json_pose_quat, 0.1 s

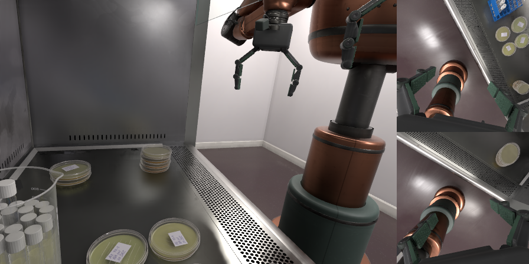R 206 -287 1042, 0 0 -100, 0 -100 0, 138. L 428 -60 1114, 0 0 -100, 0 -100 0, 138. Camera 876 -214 1084, -90 -35 -27, -39 92 10
{"right": {"position": [0.206, -0.287, 1.042], "rotation": [0.000, -1.000, 0.000, 0.000], "gripper": 0.138}, "left": {"position": [0.428, -0.060, 1.114], "rotation": [0.000, -1.000, 0.000, 0.000], "gripper": 0.138}}

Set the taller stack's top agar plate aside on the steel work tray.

{"left": {"position": [0.428, -0.060, 1.113]}}
